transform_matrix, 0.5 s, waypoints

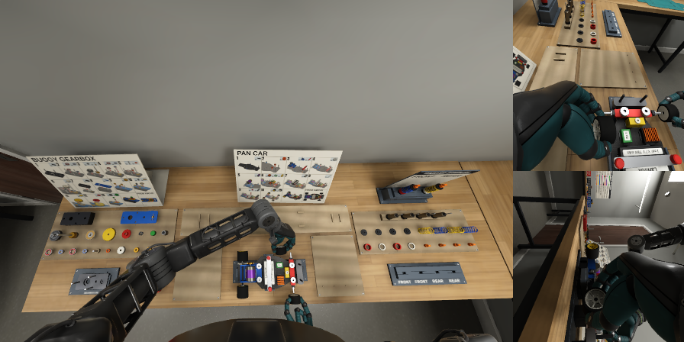R 3 -147 48, 86 19 -47, -2 94 35, 38, tips 15 19 124, 24 72 126, 6 72 125, -10 43 56. L 194 -97 96, -62 15 -77, -21 92 34, 38, tips 15 -19 124, 24 -73 125, 7 -72 125, -10 -43 56. Base. Head 0 69. Camera 216 0 887, 36 0 -93, 0 -100 0
right matrix: -0.505 -0.022 0.863 0.003 0.288 0.938 0.192 -0.147 -0.814 0.345 -0.467 0.048; gripper: 0.038; thumb: 0.015 0.019 0.124; index: 0.024 0.072 0.126; middle: 0.006 0.072 0.125; ring: -0.010 0.043 0.056
left matrix: -0.759 -0.207 -0.617 0.194 -0.370 0.917 0.149 -0.097 0.535 0.341 -0.773 0.096; gripper: 0.038; thumb: 0.015 -0.019 0.124; index: 0.024 -0.073 0.125; middle: 0.007 -0.072 0.125; ring: -0.010 -0.043 0.056
base: 0.000 0.000 0.000
head: -0.002 1.201

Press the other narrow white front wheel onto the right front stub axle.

right matrix: -0.505 -0.023 0.863 0.003 0.287 0.938 0.193 -0.147 -0.814 0.346 -0.468 0.048; gripper: 0.023; thumb: 0.016 0.041 0.119; index: 0.023 0.060 0.123; middle: 0.006 0.061 0.122
left matrix: -0.710 -0.018 -0.704 0.203 -0.252 0.940 0.231 -0.144 0.657 0.341 -0.672 0.052; gripper: 0.024; thumb: 0.016 -0.040 0.119; index: 0.023 -0.061 0.123; middle: 0.006 -0.061 0.122
head: -0.005 1.201
